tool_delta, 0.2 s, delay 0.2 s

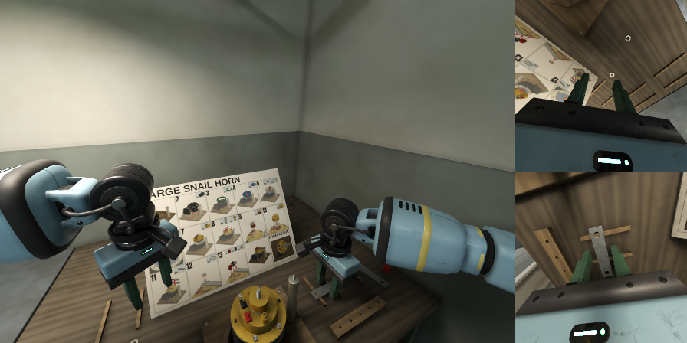R 183 445 350, 0 100 0, -42 0 91, 35. L -199 329 249, -1 100 0, -60 0 -80, 44. Base. Camera 471, 0 34 94, 100 0 0

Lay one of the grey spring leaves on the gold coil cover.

R501500509500500500500 L500500500 B500500500
